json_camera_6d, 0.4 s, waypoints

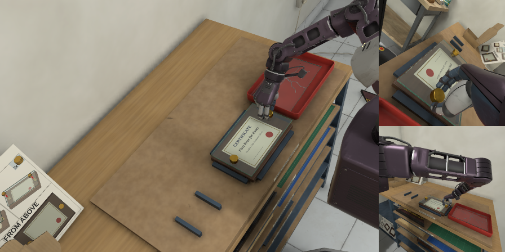R 262 -45 1308, 15 62 77, -59 68 -43, 28, tips 12 19 104, 20 59 105, 5 60 105, -8 36 47, -18 35 43. Base. Camera 1089, -15 -62 -77
{"arm": {"position": [0.262, -0.045, 1.308], "rotation": [0.791, 0.393, -0.468, -0.594, 0.677, -0.435], "gripper": 0.028, "thumb": [0.012, 0.019, 0.104], "index": [0.020, 0.059, 0.105], "middle": [0.005, 0.060, 0.105], "ring": [-0.008, 0.036, 0.047], "little": [-0.018, 0.035, 0.043]}, "base": [0.000, 0.000, 0.000]}

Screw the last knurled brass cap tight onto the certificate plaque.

{"arm": {"position": [0.262, -0.045, 1.308], "rotation": [0.791, 0.393, -0.469, -0.594, 0.677, -0.435], "gripper": 0.036, "thumb": [0.012, 0.014, 0.104], "index": [0.020, 0.064, 0.105], "middle": [0.005, 0.064, 0.105], "ring": [-0.008, 0.034, 0.053], "little": [-0.018, 0.034, 0.046]}, "base": [0.000, 0.000, 0.000]}
